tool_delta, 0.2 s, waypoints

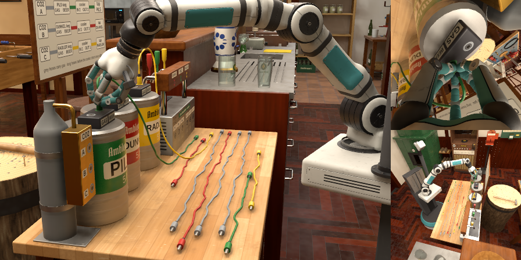R -242 240 1142, -52 83 20, -72 -55 42, 10, tips 0 -11 142, 11 -3 143, 8 10 143, -10 10 144, -12 -3 143. Base. Camera 547, 0 27 96, 100 0 0

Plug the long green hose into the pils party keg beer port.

R501502497501500500490t500513491i478506483m485481483r517480482l522506483 B500500500
